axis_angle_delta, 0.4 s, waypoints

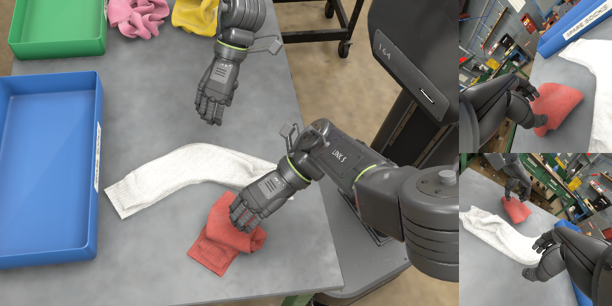R 408 -164 921, 0 0 -100, 79 61 0, 40, tips 13 13 104, 17 66 105, 4 66 106, -10 66 102, -23 68 92. L 459 42 883, 21 1 -98, -98 -5 -21, 36, tips 13 -15 104, 18 -63 105, 3 -64 105, -11 -64 102, -23 -66 92. Base. Camera 660 309 1626, -26 -46 -85, -89 46 3

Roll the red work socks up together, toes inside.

right position: 0.0 0.0 0.0; rotation: -0.20 -0.23 -0.95 0.2; gripper: 4.0; thumb: 0.0 -0.1 0.0; little: 0.0 0.0 0.0
left position: -0.7 -0.3 -4.0; rotation: 0.06 -0.86 -0.50 6.2; gripper: 3.6; thumb: 0.0 0.0 0.0; little: 0.0 0.0 0.0
